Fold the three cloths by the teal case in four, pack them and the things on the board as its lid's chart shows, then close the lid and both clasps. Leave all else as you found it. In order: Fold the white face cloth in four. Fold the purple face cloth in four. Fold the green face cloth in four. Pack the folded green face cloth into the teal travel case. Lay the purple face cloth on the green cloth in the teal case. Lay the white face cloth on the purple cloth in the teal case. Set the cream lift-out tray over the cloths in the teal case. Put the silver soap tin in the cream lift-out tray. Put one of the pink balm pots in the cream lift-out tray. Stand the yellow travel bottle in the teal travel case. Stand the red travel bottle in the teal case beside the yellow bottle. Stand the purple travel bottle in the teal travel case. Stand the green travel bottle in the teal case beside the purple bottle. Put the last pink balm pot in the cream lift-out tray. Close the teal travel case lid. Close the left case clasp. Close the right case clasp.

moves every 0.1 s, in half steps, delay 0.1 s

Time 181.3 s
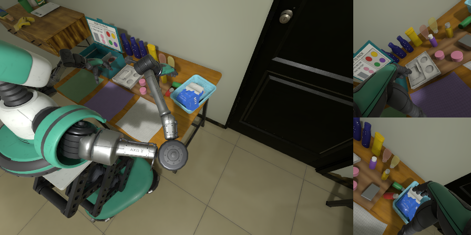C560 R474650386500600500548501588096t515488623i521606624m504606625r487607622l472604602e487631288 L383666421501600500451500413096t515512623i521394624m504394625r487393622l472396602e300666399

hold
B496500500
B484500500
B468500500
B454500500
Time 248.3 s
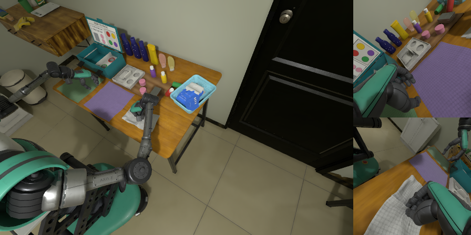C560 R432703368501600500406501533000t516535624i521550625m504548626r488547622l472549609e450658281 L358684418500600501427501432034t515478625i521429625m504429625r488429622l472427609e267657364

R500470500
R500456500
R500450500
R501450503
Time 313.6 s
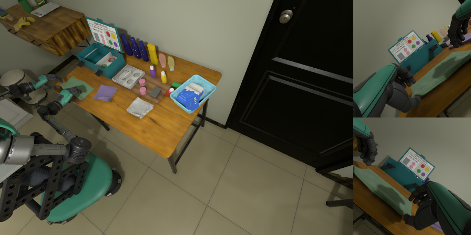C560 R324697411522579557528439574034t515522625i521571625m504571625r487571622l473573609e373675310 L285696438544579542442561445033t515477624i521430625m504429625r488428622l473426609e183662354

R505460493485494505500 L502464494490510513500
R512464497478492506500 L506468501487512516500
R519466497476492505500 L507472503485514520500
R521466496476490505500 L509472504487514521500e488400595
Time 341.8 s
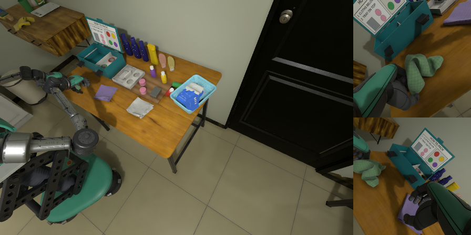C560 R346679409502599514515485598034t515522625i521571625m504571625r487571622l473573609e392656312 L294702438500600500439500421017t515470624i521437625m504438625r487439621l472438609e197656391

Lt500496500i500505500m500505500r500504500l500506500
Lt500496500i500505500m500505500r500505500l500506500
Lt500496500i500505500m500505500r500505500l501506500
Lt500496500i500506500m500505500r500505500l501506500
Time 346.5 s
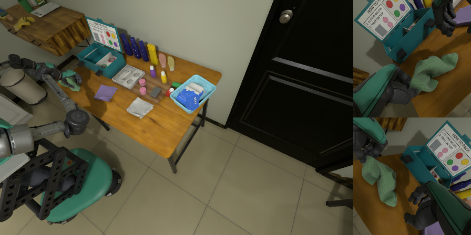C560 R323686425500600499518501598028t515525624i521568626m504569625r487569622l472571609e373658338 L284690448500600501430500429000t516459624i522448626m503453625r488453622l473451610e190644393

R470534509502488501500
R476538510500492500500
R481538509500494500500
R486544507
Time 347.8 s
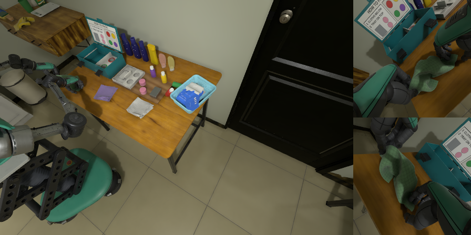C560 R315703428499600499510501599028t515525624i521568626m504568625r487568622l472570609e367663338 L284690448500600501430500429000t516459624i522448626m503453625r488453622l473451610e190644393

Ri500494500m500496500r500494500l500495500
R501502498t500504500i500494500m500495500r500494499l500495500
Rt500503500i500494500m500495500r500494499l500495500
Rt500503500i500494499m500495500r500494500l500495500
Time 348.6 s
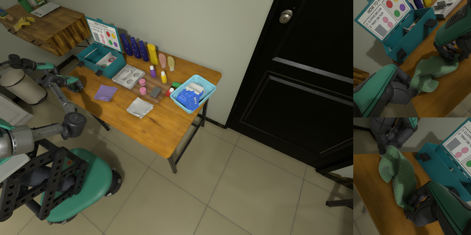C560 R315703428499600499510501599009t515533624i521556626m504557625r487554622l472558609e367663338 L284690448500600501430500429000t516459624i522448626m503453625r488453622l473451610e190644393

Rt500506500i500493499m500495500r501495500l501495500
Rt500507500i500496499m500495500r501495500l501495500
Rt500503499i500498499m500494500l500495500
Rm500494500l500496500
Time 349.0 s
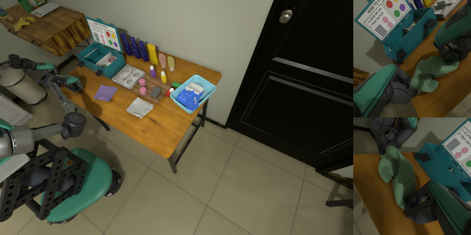C560 R315703428499600499510501599002t514535625i521552626m504551626r488548622l473552609e367663338 L284690448500600501430500429000t516459624i522448626m503453625r488453622l473451610e190644393

Rt502516495i499491497m500497498
Rt503529489i498485494m501495496
Rt505538482i498480491m501493494
hold
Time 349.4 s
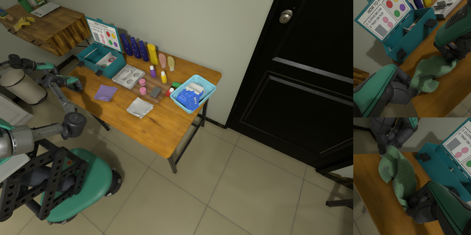C560 R315703428499600499510501599000t514538624i518552626m504550625r488547622l472549609e367663338 L284690448500600501430500429000t516459624i522448626m503453625r488453622l473451610e190644393

hold
hold
Ri498479490
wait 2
R505494498 L502494501
R511482494500502500500 L504486500
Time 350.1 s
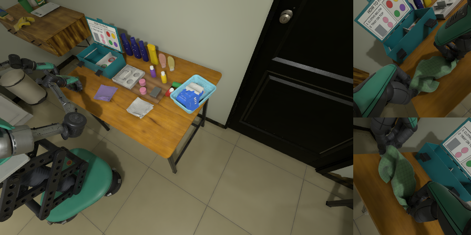C560 R315703428499600499510501599000t514540624i521552626m504550625r488547622l472549609e367663338 L284690448500600501430500429000t516459624i522448626m503453625r488453622l473451610e190644393

R518468493 L509476499
R522454490500504500500e522484499 L513468499
R526450489501506498500e524482499 L513464499498500499500
R527448492 L514464502
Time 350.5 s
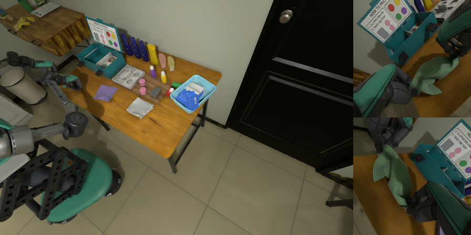C560 R319696426500600499513501599000t514540624i521552626m504550625r488547622l472549609e370662337 L286685448500600501430500429000t516459624i522448626m503453625r488453622l473451610e191644394

R526450496500504500500 L514466504
R526450496500506500500 L516466504500498500500
R525450498500506500500 L515466506
R526448500500506500500 L515466506500498500500
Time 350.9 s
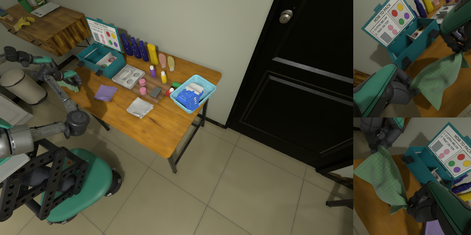C560 R325686425500600500516500599000t514540624i521552626m504550625r488547622l472549609e374659337 L289678448500600500430500428000t516459624i522448626m503453625r488453622l473451610e195645397

R526450505500508500500 L516466509
R529450508500508500500 L517468511
R528450512500508500500 L518468514500498500500
R527452514500508500500 L518468514
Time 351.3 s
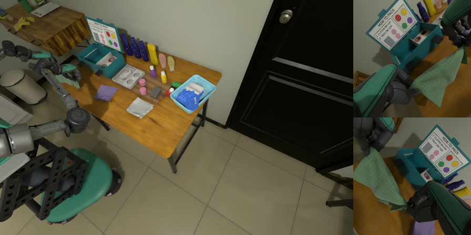C560 R331675427500600500522500598000t514540624i521552626m504550625r488547622l472549609e376655339 L293671450500600500431500428000t516459624i522448626m503453625r488453622l473451610e200646400

R523458512 L514474513
R518468510500504500500 L511480509
R510482507 L507488505
Re505490504
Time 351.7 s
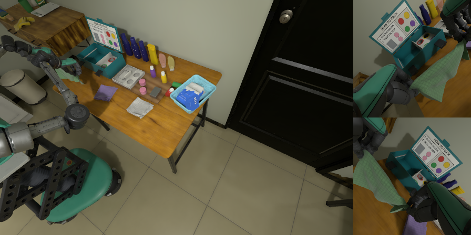C560 R335668429500600500526500597000t514540624i521552626m504550625r488547622l472549609e376651341 L295666453500600500431500427000t516459624i522448626m503453625r488453622l473451610e205646403

hold
hold
hold
hold
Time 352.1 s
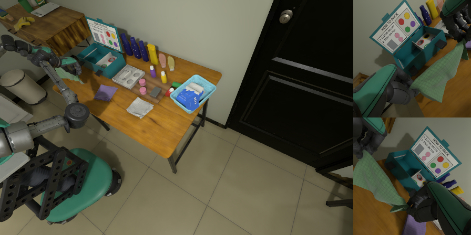C560 R335667429500600500526500597000t514540624i521552626m504550625r488547622l472549609e377650342 L296666453500600500431500427000t516459624i522448626m503453625r488453622l473451610e205646404

hold
hold
hold
hold
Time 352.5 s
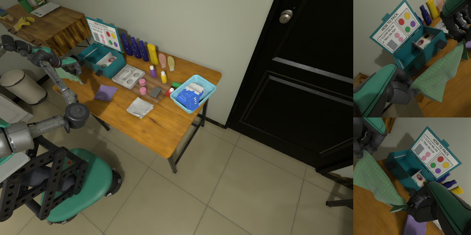C560 R335667429500600500526500597000t514540624i521552626m504550625r488547622l472549609e377650342 L296666453500600500431500427000t516459624i522448626m503453625r488453622l473451610e205646404

hold
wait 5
R501498498
R503498497 L497500501
R506500496 L495500502
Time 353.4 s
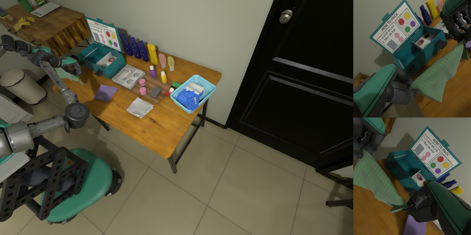C560 R335667429500600500526500597000t514540624i521552626m504550625r488547622l472549609e377650342 L296666453500600500431500427000t516459624i522448626m503453625r488453622l473451610e205646404

L494498504e492492499
R503500497 L495498502
R505498498 L495498502
R506498496 L495500502
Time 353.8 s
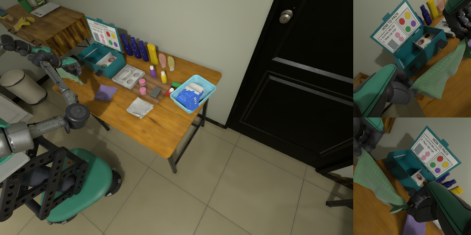C560 R336667429500600500526500597000t514540624i521552626m504550625r488547622l472549609e378650341 L295666454500600500431500427000t516459624i522448626m503453625r488453622l473451610e204645404

R500500500 L500500500
R497500501
hold
hold
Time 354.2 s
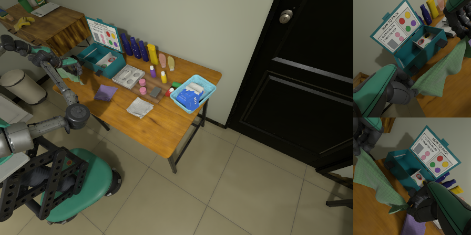C560 R336668429500600500526500597000t514540624i521552626m504550625r488547622l472549609e378650341 L295666454500600500431500427000t516459624i522448626m503453625r488453622l473451610e204645404

L501498498
hold
hold
hold
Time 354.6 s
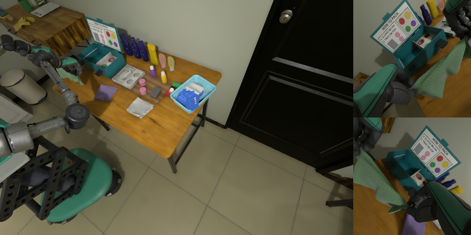C560 R336667429500600500526500597000t514540624i521552626m504550625r488547622l472549609e378650341 L295666453500600500431500427000t516459624i522448626m503453625r488453622l473451610e204645404

hold
hold
hold
hold
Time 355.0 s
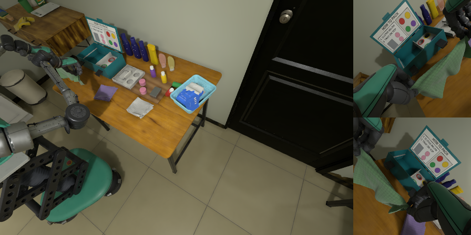C560 R336667429500600500526500597000t514540624i521552626m504550625r488547622l472549609e378650341 L295666453500600500431500427000t516459624i522448626m503453625r488453622l473451610e204645404

hold
hold
hold
hold
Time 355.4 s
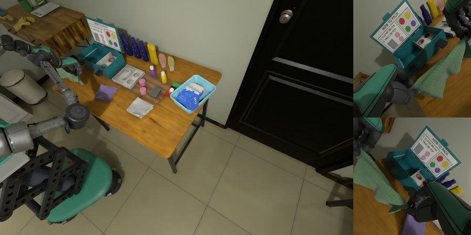C560 R336667429500600500526500597000t514540624i521552626m504550625r488547622l472549609e378650341 L295666453500600500431500427000t516459624i522448626m503453625r488453622l473451610e204645404

hold
hold
hold
R505498509 L505500509
R511498520500502500500 L513500521501498498500
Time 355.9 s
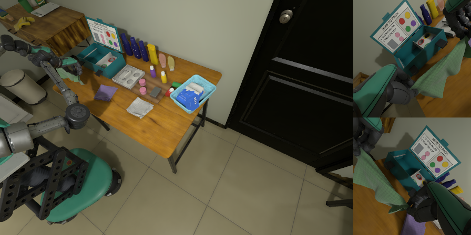C560 R336667429500600500526500597000t514540624i521552626m504550625r488547622l472549609e378650341 L295666454500600500431500427000t516459624i522448626m503453625r488453622l473451610e204645404

R518500534 L520500535
R521502542 L524500541500498500500
R523502542501502498500 L523500542500498500500
R522502540 L524502541
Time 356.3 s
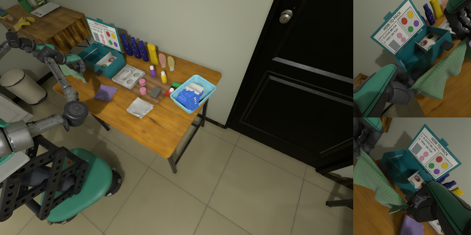C560 R340668436500600500527501596000t514540624i521552626m504550625r488547622l472549609e376648343 L299666461500600499432500426000t516459624i522448626m503453625r488453622l473451610e210646406

R523506538 L522504540503498499500
R521512537 L521510537
R517522531 L516522533
R509530519503500499500 L513530525
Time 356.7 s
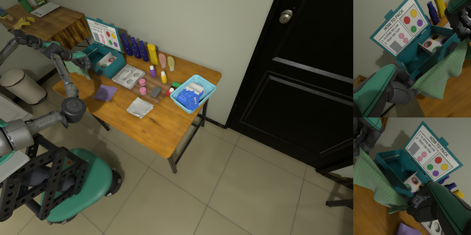C560 R345670444500600500527500596000t514540624i521552626m504550625r488547622l472549609e374646346 L304668469500600500433500426000t516459624i522448626m503453625r488453622l473451610e217647409

R496532494507500499500 L498532499504498495500
R486528470512502497500 L486528472508498492500
R479520456513502495500 L476522459510500491500
R476516455512500497500e521526461 L477516458510500491500
